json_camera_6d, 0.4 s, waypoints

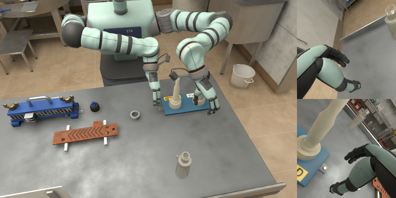R 30 -9 891, 1 68 73, 11 72 -68, 64, tips 13 1 104, 18 77 106, 4 77 105. L 194 30 737, 2 69 73, -68 -52 51, 46, tips 12 -9 105, 17 -69 105, 4 -68 105. Base. Camera 711, -1 -69 -72
{"right": {"position": [0.030, -0.009, 0.891], "rotation": [0.994, -0.084, 0.068, 0.108, 0.724, -0.681], "gripper": 0.064, "thumb": [0.013, 0.001, 0.104], "index": [0.018, 0.077, 0.106], "middle": [0.004, 0.077, 0.105]}, "left": {"position": [0.194, 0.030, 0.737], "rotation": [-0.731, 0.504, -0.460, -0.682, -0.523, 0.511], "gripper": 0.046, "thumb": [0.012, -0.009, 0.105], "index": [0.017, -0.069, 0.105], "middle": [0.004, -0.068, 0.105]}, "base": [0.000, 0.000, 0.000]}

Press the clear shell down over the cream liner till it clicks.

{"right": {"position": [0.034, 0.002, 0.902], "rotation": [0.994, -0.088, 0.064, 0.108, 0.720, -0.685], "gripper": 0.064, "thumb": [0.012, 0.001, 0.105], "index": [0.018, 0.078, 0.106], "middle": [0.003, 0.077, 0.105]}, "left": {"position": [0.194, 0.029, 0.737], "rotation": [-0.732, 0.503, -0.460, -0.682, -0.521, 0.514], "gripper": 0.047, "thumb": [0.012, -0.010, 0.105], "index": [0.017, -0.069, 0.105], "middle": [0.004, -0.069, 0.105]}, "base": [0.000, 0.000, 0.000]}
